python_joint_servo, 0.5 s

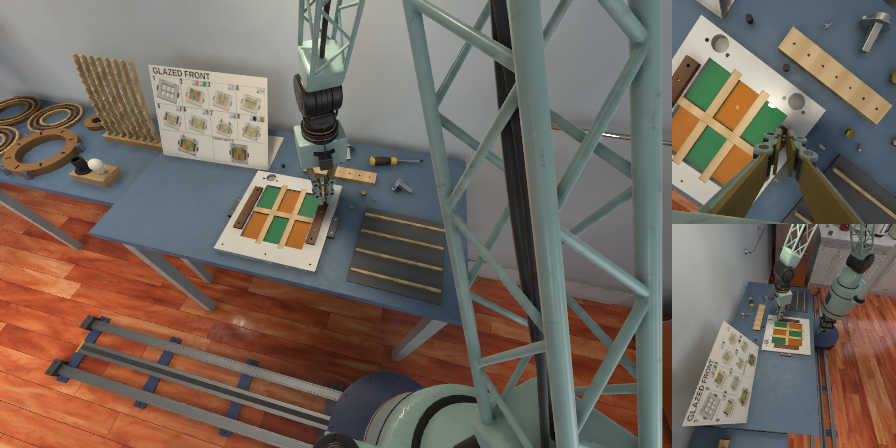R joints -36 39 117 0 24 7, 583 398 923, 0 0 -100, 48 -88 0, 9. Torso joints 164. Base. Camera 50 227 1581, 55 13 -82, 24 -97 0
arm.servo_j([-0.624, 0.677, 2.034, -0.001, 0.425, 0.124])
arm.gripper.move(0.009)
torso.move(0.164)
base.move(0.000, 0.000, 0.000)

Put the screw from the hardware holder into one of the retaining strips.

arm.servo_j([-0.624, 0.693, 2.034, -0.001, 0.410, 0.124])
arm.gripper.move(0.000)
